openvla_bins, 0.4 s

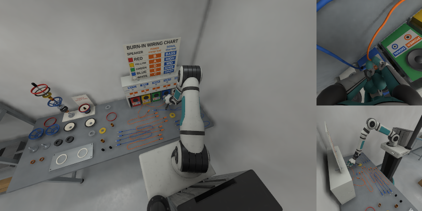R 84 -66 1145, -29 -7 95, -14 -98 -12, 21, tips 0 35 66, -12 14 89, 13 5 145, -4 5 143, 17 4 82. Base. Camera 919, 0 -61 -80

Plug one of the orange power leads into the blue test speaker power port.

128 128 128 128 128 128 52 128 128 128 128 128 128 142 137 130 117 140 131 128 128 128 128 128 128
